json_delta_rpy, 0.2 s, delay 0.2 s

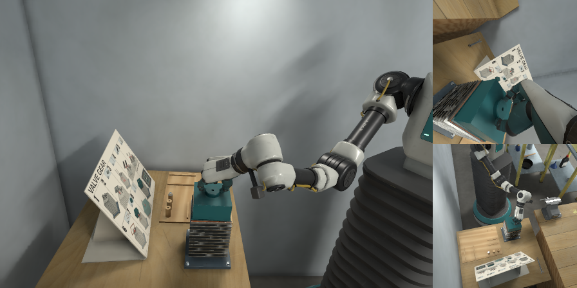R 595 -323 238, -21 -42 -88, 86 -51 4, 25, tips 14 19 124, 15 73 125, 6 45 63, -10 42 56, -22 42 51. Base. Camera 974 206 698, -52 -73 -43, -83 55 8

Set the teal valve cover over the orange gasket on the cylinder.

{"arm": {"position": {"x": 0.8, "y": -0.7, "z": -0.8}, "rotation": {"roll": 1.0, "pitch": 0.3, "yaw": 0.0}, "grip": 0.10}}
